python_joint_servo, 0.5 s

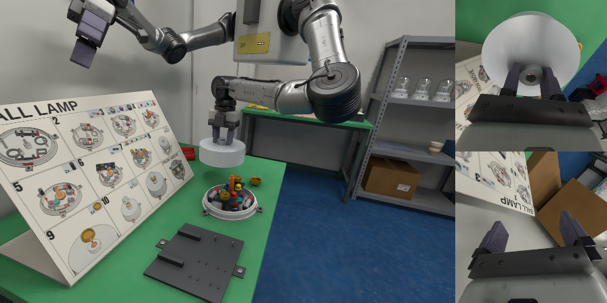R joints 67 -12 -49 55 49 -69 41, 661 185 402, 35 55 -76, -24 83 50, 94. L joints 35 46 -77 129 44 -91 118, 297 171 152, 0 0 -100, -64 77 0, 39. Torso joints 560. Base. Camera 655 778 380, -50 -79 -36, -86 51 7
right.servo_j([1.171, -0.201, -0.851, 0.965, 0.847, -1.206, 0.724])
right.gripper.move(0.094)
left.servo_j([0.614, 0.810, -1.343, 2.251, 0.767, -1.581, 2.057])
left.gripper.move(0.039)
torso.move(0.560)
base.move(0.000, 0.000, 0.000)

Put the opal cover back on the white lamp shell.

left.servo_j([0.676, 1.089, -1.256, 2.252, 0.952, -1.441, 1.838])
left.gripper.move(0.001)
